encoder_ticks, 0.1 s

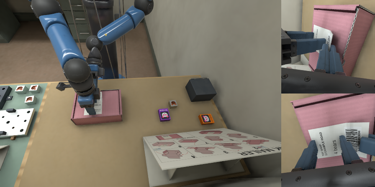R joints -25 15 73 -1 -87 -65, 490 -25 85, 3 0 -100, -100 -1 -3, 51. L joints -54 -10 89 -51 -50 166, 416 -25 95, 79 -8 -61, -61 0 -79, 4. Torso joints 831. Base. Camera 790 111 623, -55 14 -83, 12 99 8
1760,2221,2881,2039,1060,1306,51,1431,1929,3056,1470,1480,3940,4,831,0,0,2048

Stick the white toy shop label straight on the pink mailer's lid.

1760,2220,2876,2038,1069,1308,51,1436,1928,3061,1484,1480,3928,13,830,0,0,2048
